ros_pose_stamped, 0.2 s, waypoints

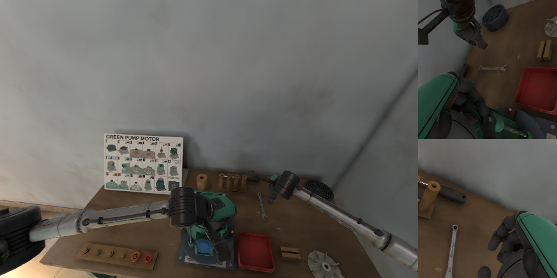R 509 -199 144, 0 0 -100, 94 -34 0, 12, tips 17 28 106, 17 66 108, 6 43 74, -10 40 66, -21 39 60. L 333 -4 213, 1 0 -100, -71 71 -1, 3, tips 19 -34 105, 18 -59 107, 7 -44 76, -10 -41 68, -21 -40 61. Base. Camera 98 10 693, 82 9 -57, 11 -99 0
right_pose: {position: {x: 0.5094, y: -0.1988, z: 0.1442}, orientation: {x: 0.819, y: 0.573, z: 0.001, w: 0.001}}
right_gripper: {position: 0.0121}
right_thumb: {thumb_x: 0.0171, thumb_y: 0.0276, thumb_z: 0.1065}
right_index: {index_x: 0.0173, index_y: 0.0662, index_z: 0.1076}
right_middle: {middle_x: 0.0063, middle_y: 0.0432, middle_z: 0.0742}
right_ring: {ring_x: -0.0101, ring_y: 0.0401, ring_z: 0.0659}
right_little: {little_x: -0.0210, little_y: 0.0394, little_z: 0.0596}
left_pose: {position: {x: 0.3330, y: -0.0039, z: 0.2130}, orientation: {x: -0.383, y: 0.924, z: -0.004, w: 0.005}}
left_gripper: {position: 0.0025}
left_thumb: {thumb_x: 0.0185, thumb_y: -0.0340, thumb_z: 0.1051}
left_index: {index_x: 0.0184, index_y: -0.0590, index_z: 0.1073}
left_middle: {middle_x: 0.0066, middle_y: -0.0440, middle_z: 0.0760}
left_ring: {ring_x: -0.0098, ring_y: -0.0407, ring_z: 0.0682}
left_little: {little_x: -0.0212, little_y: -0.0403, little_z: 0.0611}
base: {forward: 0.0000, left: 0.0000, turn_left: 0.000}

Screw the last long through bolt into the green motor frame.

right_pose: {position: {x: 0.5094, y: -0.1988, z: 0.1441}, orientation: {x: 0.819, y: 0.573, z: 0.001, w: 0.001}}
right_gripper: {position: 0.0123}
right_thumb: {thumb_x: 0.0165, thumb_y: 0.0279, thumb_z: 0.1064}
right_index: {index_x: 0.0170, index_y: 0.0663, index_z: 0.1080}
right_middle: {middle_x: 0.0063, middle_y: 0.0433, middle_z: 0.0744}
right_little: {little_x: -0.0207, little_y: 0.0395, little_z: 0.0597}
left_pose: {position: {x: 0.3330, y: -0.0039, z: 0.2131}, orientation: {x: -0.383, y: 0.924, z: -0.004, w: 0.005}}
left_gripper: {position: 0.0000}
left_thumb: {thumb_x: 0.0195, thumb_y: -0.0460, thumb_z: 0.1011}
left_index: {index_x: 0.0204, index_y: -0.0470, index_z: 0.1023}
left_middle: {middle_x: 0.0066, middle_y: -0.0441, middle_z: 0.0761}
left_ring: {ring_x: -0.0098, ring_y: -0.0407, ring_z: 0.0674}
left_little: {little_x: -0.0210, little_y: -0.0403, little_z: 0.0612}
base: {forward: 0.0002, left: -0.0001, turn_left: 0.000}
